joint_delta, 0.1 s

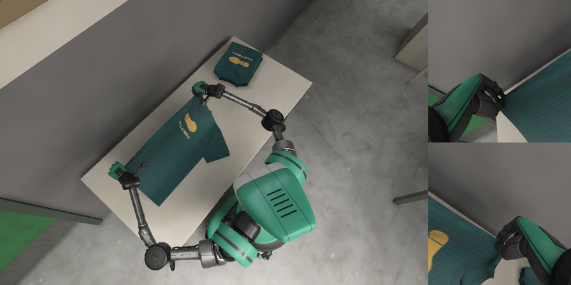R joints 68 50 -49 77 50 -54 22, 694 -340 1055, 28 0 -96, 96 0 28, 0, tips 15 44 122, 19 58 125, 5 57 125, -12 53 122, -28 55 109. L joints 86 49 -77 80 52 -51 40, 696 268 1055, 28 0 -96, -96 1 -28, 2, tips 17 -42 123, 23 -59 126, 4 -58 125, -13 -53 122, -28 -55 109. Torso joints 292. Base. Camera 100 247 2248, 24 -31 -92, -79 -62 0

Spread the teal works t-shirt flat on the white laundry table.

R511498506515488493513500t504525487i501483493m500491496r500500500l500500500 L508512512507499505493498t502473486i497518492m500509496r500500500l500500500 B500500500
